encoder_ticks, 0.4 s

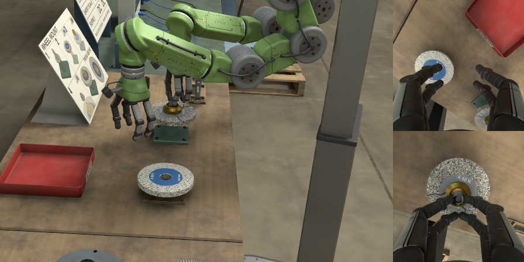R joints -43 -24 84 43 132 131 -135, 376 76 129, 0 -1 -100, 64 -77 0, 17, tips 19 -16 146, 18 17 147, -18 7 144, -18 -7 144. L joints 32 -29 83 60 117 151 -126, 397 393 171, 0 0 -100, 85 -53 0, 62, tips 18 39 147, 18 -39 147, -18 -39 147, -18 39 147. Torso joints 842. Base. Camera -144 1710 895, 24 -86 -45, -95 -29 6
1561,1780,3007,2537,3552,3537,514,17,19,-16,146,18,17,147,-18,7,144,-18,-7,144,2407,1723,2991,2728,3383,3767,615,62,18,39,147,18,-39,147,-18,-39,147,-18,39,147,842,0,0,2048

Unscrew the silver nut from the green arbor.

1548,1813,2945,2588,3525,3581,834,30,19,-23,146,18,24,147,-18,20,146,-18,-20,146,2407,1724,2990,2727,3383,3767,615,62,18,39,147,18,-39,147,-18,-39,147,-18,39,147,842,0,0,2048
